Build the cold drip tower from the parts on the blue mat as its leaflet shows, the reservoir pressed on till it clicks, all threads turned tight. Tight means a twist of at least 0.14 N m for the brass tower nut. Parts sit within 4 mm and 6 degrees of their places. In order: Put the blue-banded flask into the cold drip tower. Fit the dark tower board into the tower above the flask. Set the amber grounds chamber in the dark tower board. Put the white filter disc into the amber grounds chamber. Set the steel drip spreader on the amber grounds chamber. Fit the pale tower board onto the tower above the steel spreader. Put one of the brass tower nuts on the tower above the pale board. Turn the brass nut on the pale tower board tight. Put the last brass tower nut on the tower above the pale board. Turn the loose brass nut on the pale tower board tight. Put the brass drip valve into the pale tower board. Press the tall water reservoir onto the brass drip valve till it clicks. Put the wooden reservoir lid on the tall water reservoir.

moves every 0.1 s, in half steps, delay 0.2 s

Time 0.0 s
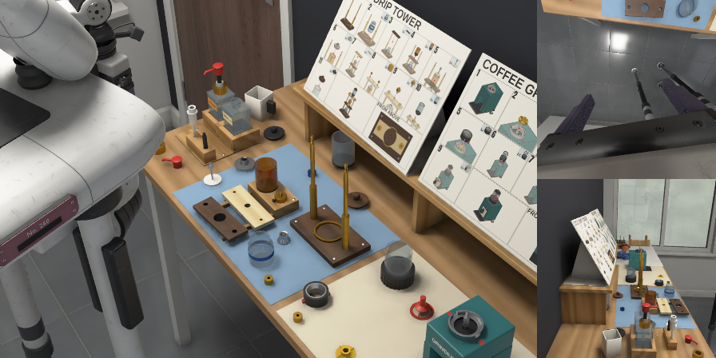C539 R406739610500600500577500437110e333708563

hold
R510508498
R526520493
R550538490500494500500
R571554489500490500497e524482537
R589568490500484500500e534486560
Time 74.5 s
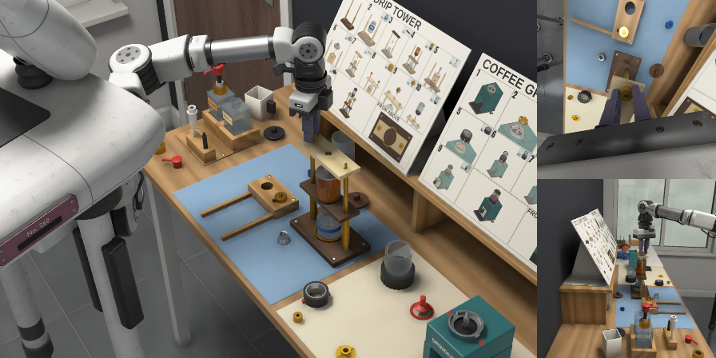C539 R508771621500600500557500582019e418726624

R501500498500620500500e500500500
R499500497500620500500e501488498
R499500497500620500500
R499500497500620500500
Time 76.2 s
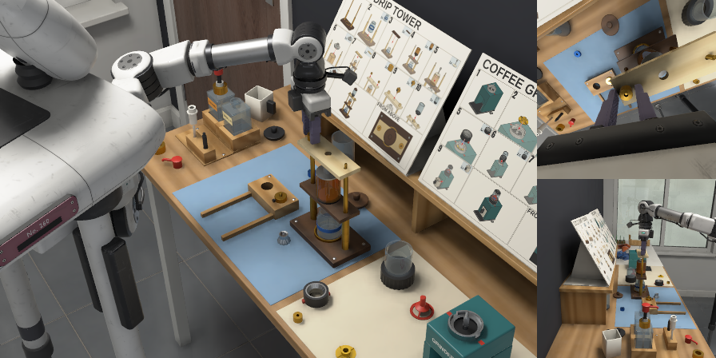C539 R508771621500600500533500406028e418730624

R500500500500382500500
R500500500498380499500
R500500500498380499500
R500500500500380500500
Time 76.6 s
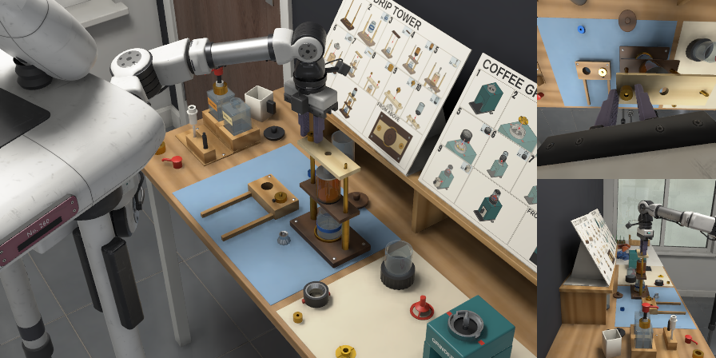C539 R508771621500600500579500439028e418727624

R500500500500380500500
R500500500500382500500
R500500500500382500500
R500500500500380500500
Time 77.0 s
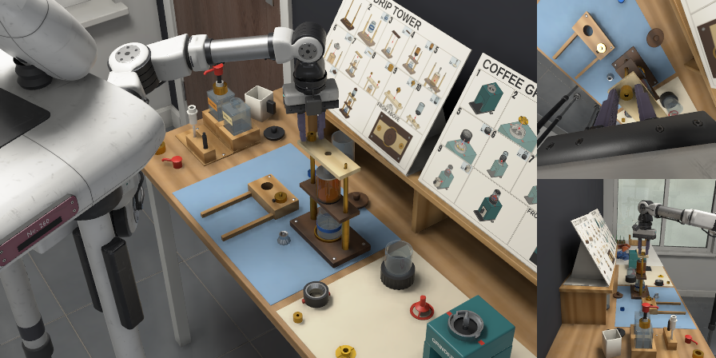C539 R508771621500600500597500522028e417724623

R500500500500380500500
R500500500498380499500
R500500500498380499500
R500500500500380500500e500482496
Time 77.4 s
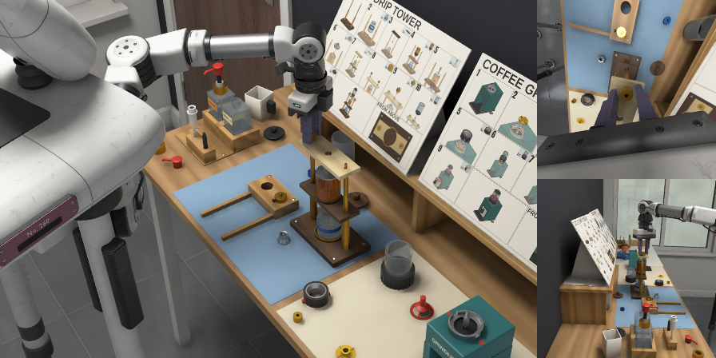C539 R508771621500600500545500589028e417719622

R501500498500380500500
R501500498500380500500
R500500500500380500500
R500500500500382500500
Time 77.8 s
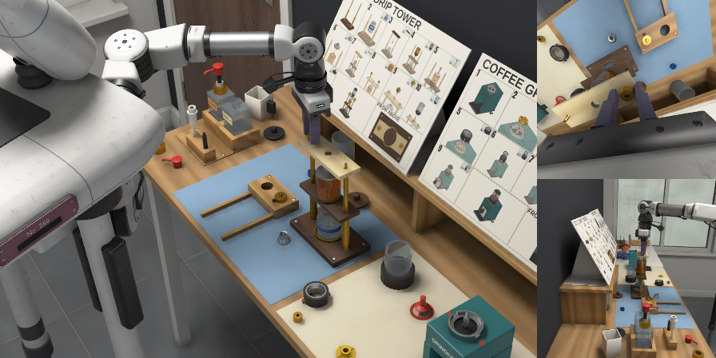C539 R508771621500600499459501591028e417715621

R500500500500382500500e498498499
R500500500500380500500
R500502500500380500500e502504501
R500498500500380500500e501508503
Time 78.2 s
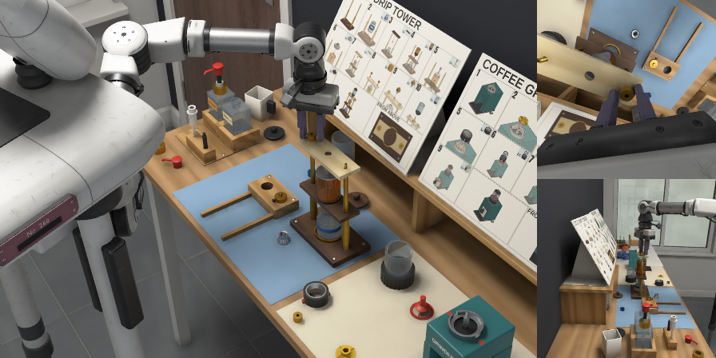C539 R508771621500600500404500527028e417711620

R500500500500380500500
R499500502500386500489
R500500500500418500500
R500500500500454500500
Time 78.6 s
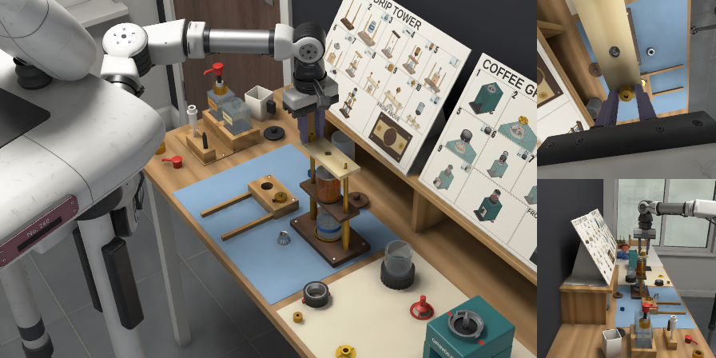C539 R508772621500600500419500442028e417711620

R500500500498480499500
hold
hold
R500500500499500502497
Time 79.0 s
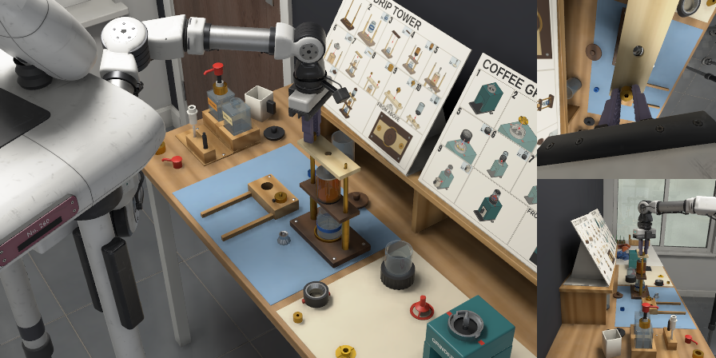C539 R508772621501600500449500414020e417707619

hold
hold
R500500500500550500500
R498500499500600500500
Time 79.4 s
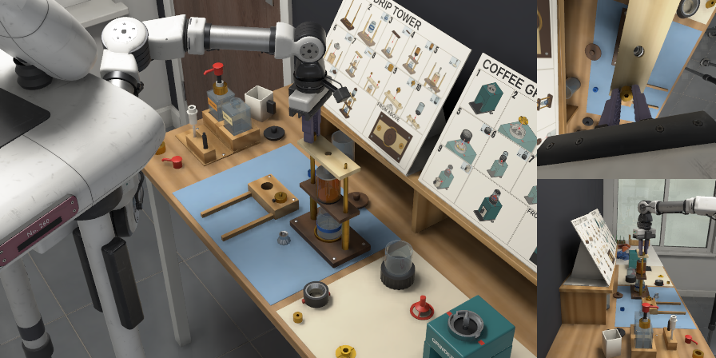C539 R508771621500600499450499414019e417707619

R500500500500618500500
R500500500500618500500e496534512
R500500500501620498500
R500500500500620500500
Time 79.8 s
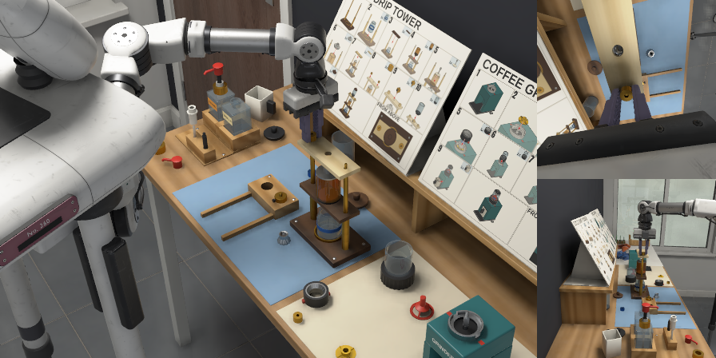C539 R508772621500600499411500455019e417711620

R500500500500620500500
R500500500500620500500
R500500500500620500500
R500500500498620499500
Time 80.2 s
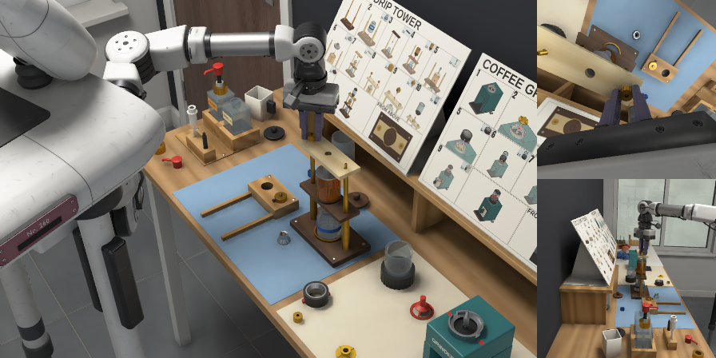C539 R508772621500600500408500540019e417717622

R500500500498620499500
R500500500500620500500
R501500498501620498500
R501500498500620500500e500526504
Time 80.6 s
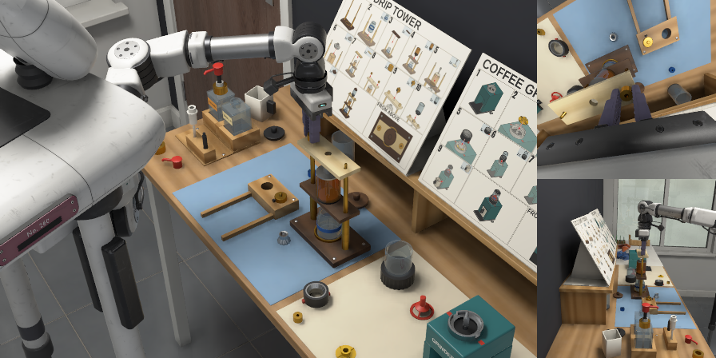C539 R508772621500600499473501596019e417722623

R501500498500620500500
R501500498500618500500
R501500498498620499500
R501500498498620499500
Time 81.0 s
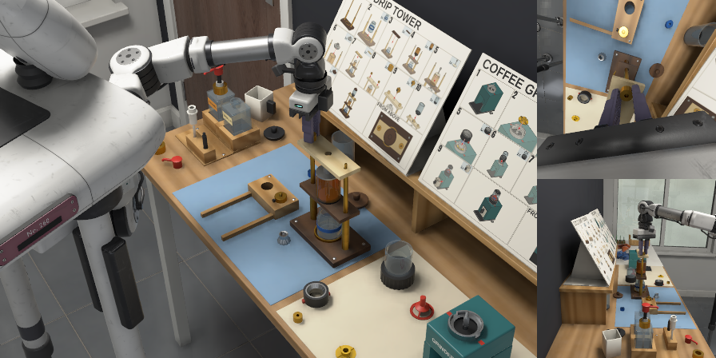C539 R508772621500600500558500582019e418726624

R501500498500620500500e498494499
R501500498500620500500e496486498
R499500497500620500500
R499500497500620500500
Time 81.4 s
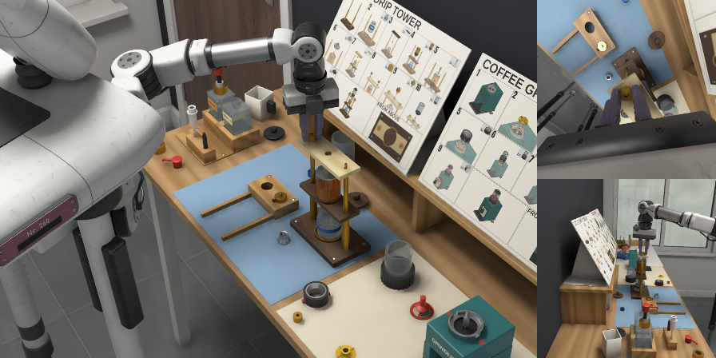C539 R508772621500600500600500508019e418728624

R499500497500620500500
R499500497500614500509
R499500497500582500500
R501500498500546500500
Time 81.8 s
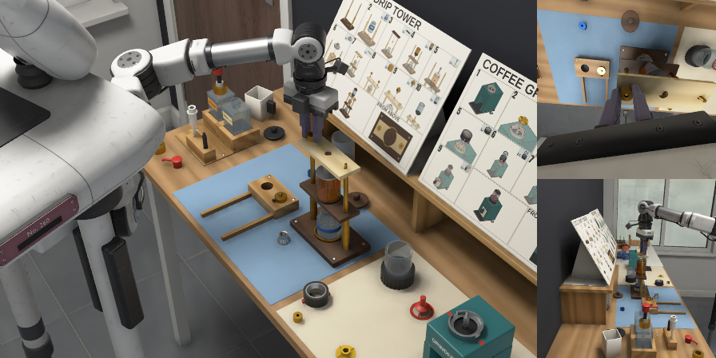C539 R508772621500600500569499428019e418729624

R501500498499520502500
hold
R499500502
hold
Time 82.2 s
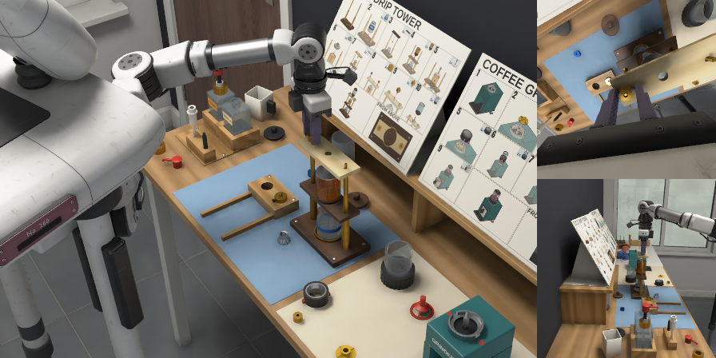C539 R508772621500600500534500406028e419730624

hold
hold
R500500500500452500500
R500500500500404500500
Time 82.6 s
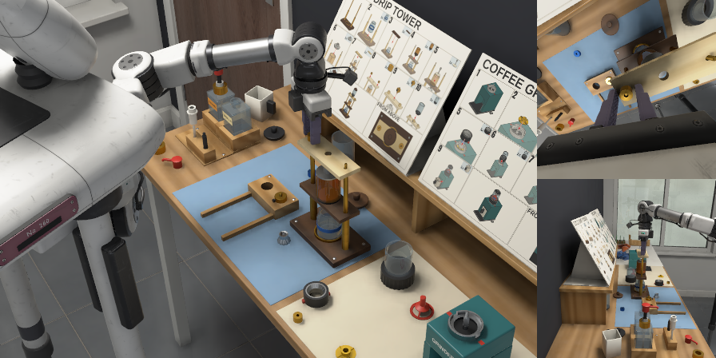C539 R508772621500600499534500406028e419730624

R500500500500384500500
R500500500500382500500
R500500500500382500500
R500500500500382500500
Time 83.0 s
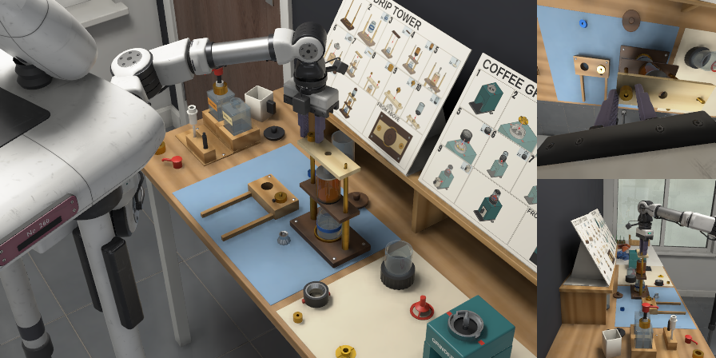C539 R508772621500600499585500447028e418728624

R500500500500382500500
R498500499500380500500
R500500500500380500500
R500500500500382500500
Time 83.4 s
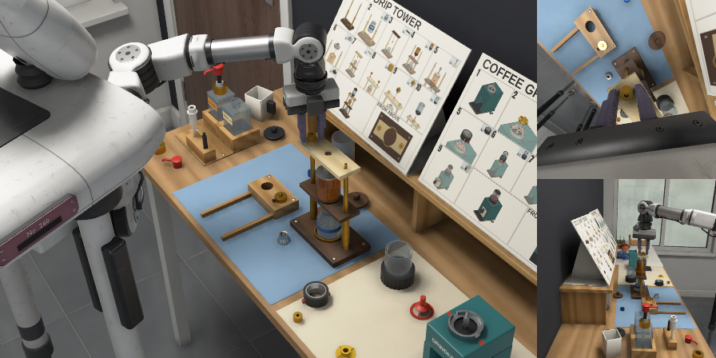C539 R508772621500600499595500531028e418724623

R500500500500382500500
R500498500500382500500
R500500500500382500500e497484496
R500500500500382500500
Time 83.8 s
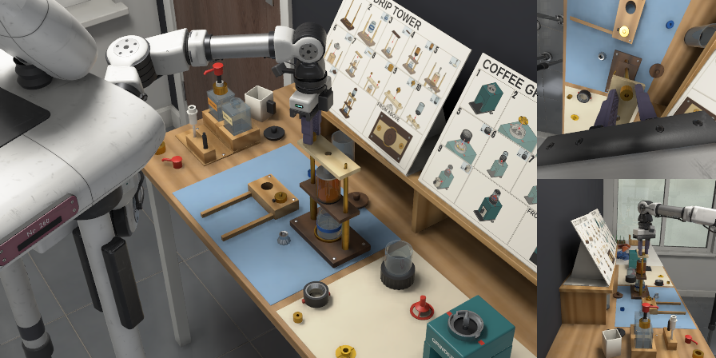C539 R508772621500600499537500593028e417720622

R500500500500382500500
R500500500500382500500
R500500500500382500500
R500500500500382500500
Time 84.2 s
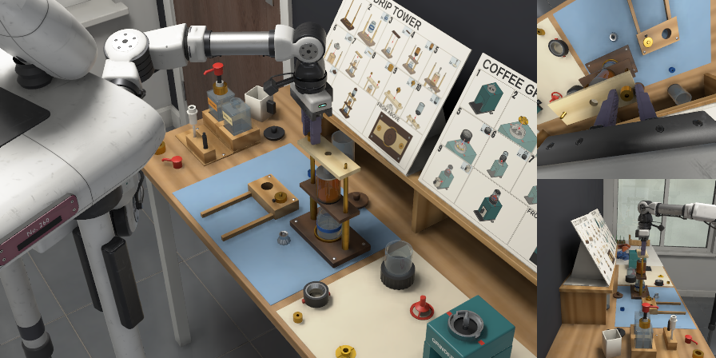C539 R508772621500600499453501588028e417715621

R500500500500382500500e499494497
R501498498500382500500e500502500
R500500500500382500500
R500500500500382500500e502502501
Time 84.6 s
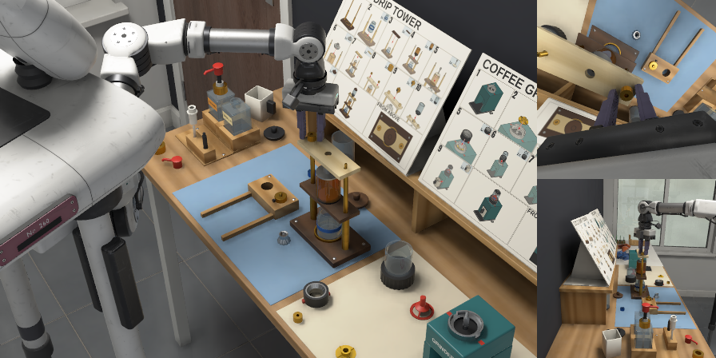C539 R508772621500600499402500520028e417711620

R500500500500382500500e501508503
R500502500500388500483
R500500500500418500500
R500498500500454500500
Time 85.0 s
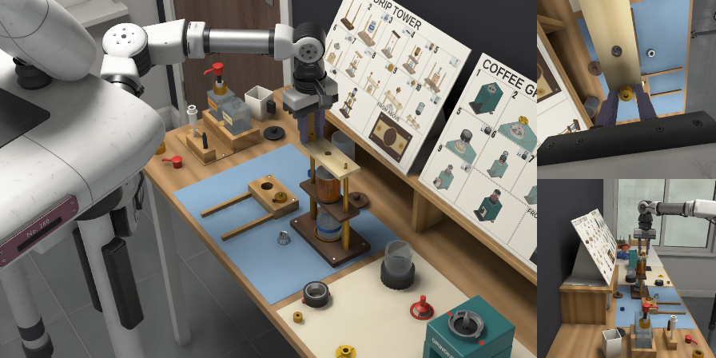C539 R508772621500600499421500438028e417711620

R500498500500480500500
hold
hold
R498498499500500500492
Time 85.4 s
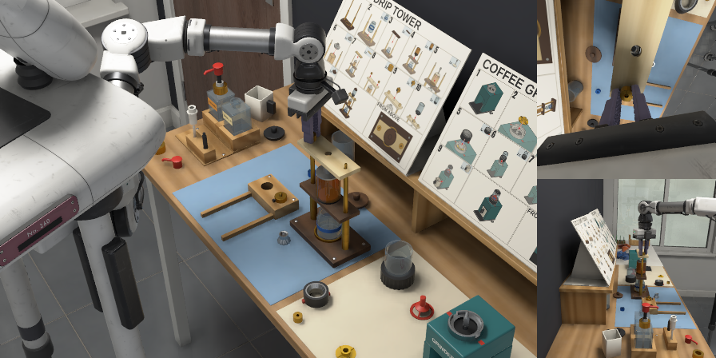C539 R508772621501600500444500417019e417708619

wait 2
R498498499500550500500
R498498499500600500500
R498498499500620500500
R500498500500620500500
